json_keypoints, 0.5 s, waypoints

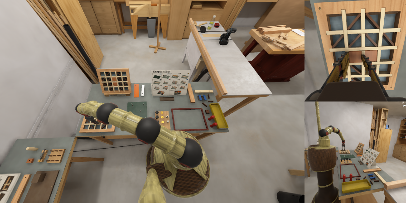R 497 639 901, 0 0 -100, 98 -18 0, 44. Base. Camera 44 188 1890, 48 -11 -87, -22 -98 1
{"arm": {"points": [496.4, 639.7, 1021.0, 465.1, 645.3, 900.9, 528.0, 633.7, 901.0]}, "base": [0.0, 0.0, 0.000]}

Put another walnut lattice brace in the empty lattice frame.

{"arm": {"points": [496.6, 636.3, 1028.7, 458.0, 643.4, 908.6, 535.7, 629.0, 908.7]}, "base": [0.0, 0.2, 0.000]}
